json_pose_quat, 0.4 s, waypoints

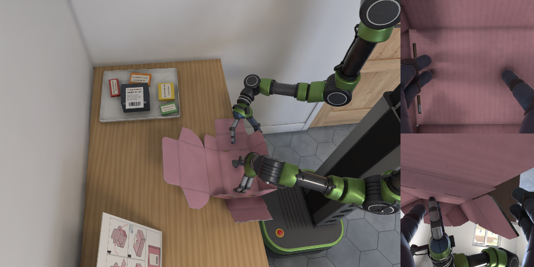R 392 -156 24, -6 83 -56, -95 -22 -23, 112, tips 0 -65 146, 12 64 147, -12 64 147. L 464 20 21, 34 -1 -94, -13 -99 -4, 92, tips 0 55 145, 12 -54 147, -12 -54 146. Base. Camera 720 469 1123, -10 -52 -85, -99 13 4
{"right": {"position": [0.392, -0.156, 0.024], "rotation": [0.365, -0.723, 0.507, 0.296], "gripper": 0.112, "thumb": [0.000, -0.065, 0.146], "index": [0.012, 0.064, 0.147], "middle": [-0.012, 0.064, 0.147]}, "left": {"position": [0.464, 0.020, 0.021], "rotation": [0.007, -0.983, 0.066, -0.170], "gripper": 0.092, "thumb": [0.000, 0.055, 0.145], "index": [0.012, -0.054, 0.147], "middle": [-0.012, -0.054, 0.146]}, "base": [0.000, 0.000, 0.000]}

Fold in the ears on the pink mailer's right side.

{"right": {"position": [0.427, -0.153, 0.051], "rotation": [0.359, -0.709, 0.534, 0.287]}, "left": {"position": [0.462, 0.021, 0.007], "rotation": [0.008, -0.983, 0.066, -0.170], "middle": [-0.012, -0.054, 0.147]}}
